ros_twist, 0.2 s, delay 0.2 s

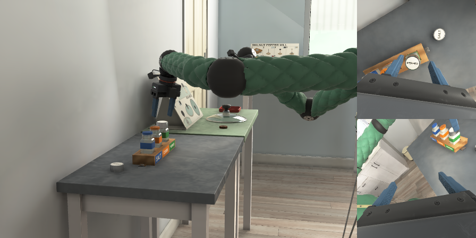R 650 -46 1007, -9 87 -49, 91 -13 -39, 110. L 885 210 901, 20 -4 -98, -48 -88 -6, 66. Camera 112 1831 1188, 39 -90 -17, -92 -40 -1

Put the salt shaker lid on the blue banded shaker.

right_twist: {linear: {x: 0.001, y: 0.000, z: -0.001}, angular: {x: 0.00, y: 0.00, z: 0.00}}
right_gripper: {position: 0.110}
left_twist: {linear: {x: 0.027, y: -0.085, z: -0.026}, angular: {x: -0.15, y: -0.54, z: 0.43}}
left_gripper: {position: 0.066}
